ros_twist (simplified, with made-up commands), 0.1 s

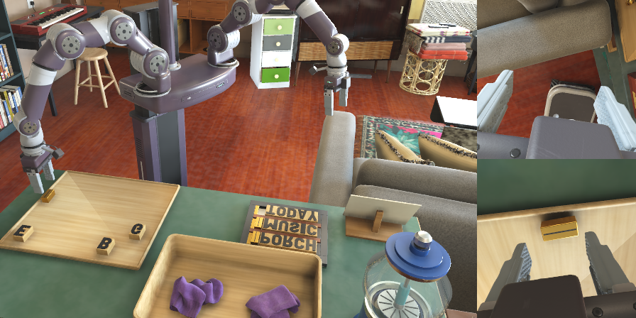R -27 -601 77, 0 1 -100, -56 83 1, 63. L 568 234 258, 16 0 -99, 0 -100 0, 94. Base. Camera 1155 -1053 895, -53 66 -54, 77 64 3

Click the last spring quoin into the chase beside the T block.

right_twist: {linear: {x: -0.001, y: -0.004, z: -0.006}, angular: {x: 0.00, y: 0.00, z: 0.00}}
right_gripper: {position: 0.063}
left_twist: {linear: {x: 0.000, y: 0.000, z: 0.000}, angular: {x: 0.00, y: 0.00, z: 0.00}}
left_gripper: {position: 0.094}
cmd_vel: {linear: {x: 0.000, y: 0.000}, angular: {z: 0.00}}
